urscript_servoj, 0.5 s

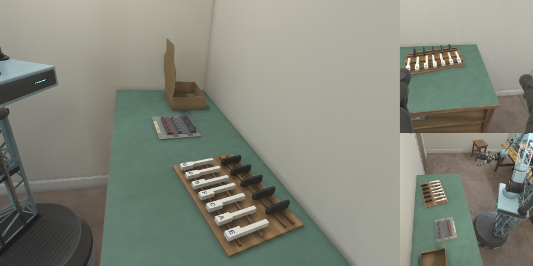R joints 85 28 19 132 83 68 -65, 484 -352 344, 91 33 -24, 33 -94 -4, 152, tips 0 -91 176, 30 121 161, 0 89 178, -30 121 161. Torso joints 579. Base. Camera 879 -593 555, -12 87 -47, 98 18 10
servoj([1.4919, 0.4940, 0.3316, 2.2969, 1.4481, 1.1901, -1.1364])
rq_move(0)
set_thumb([0.000, -0.091, 0.176])
set_index([0.030, 0.121, 0.161])
set_middle([0.000, 0.089, 0.178])
set_ring([-0.030, 0.121, 0.161])
set_torso([0.579])
set_base([0.000, 0.000, 0.0000])

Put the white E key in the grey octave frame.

servoj([1.2946, 0.3983, 0.3851, 2.2339, 1.4615, 0.9536, -0.9560])
rq_move(50)
set_thumb([0.000, -0.075, 0.175])
set_index([0.030, 0.124, 0.157])
set_middle([0.000, 0.069, 0.178])
set_ring([-0.030, 0.124, 0.157])
set_base([0.000, 0.000, -0.0006])
